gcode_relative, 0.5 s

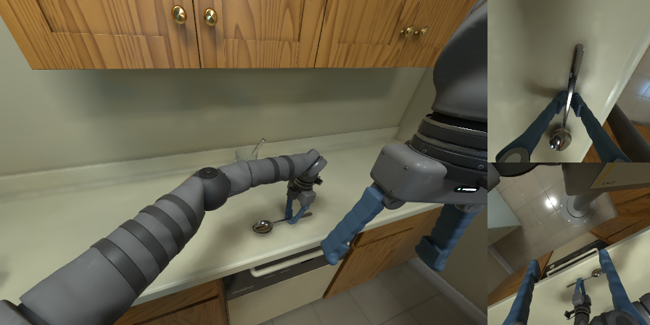R 267 -164 304, 0 0 -100, -7 100 0, 124. L 567 -116 15, -5 11 -99, -88 -47 0, 11. Camera 109 12 536, 85 11 -52, 13 -99 0

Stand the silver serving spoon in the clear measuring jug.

T2 G91 G1 X31.2 Y27.4 Z75.6 A-8.1 B-4.4 C2.4 S0.0
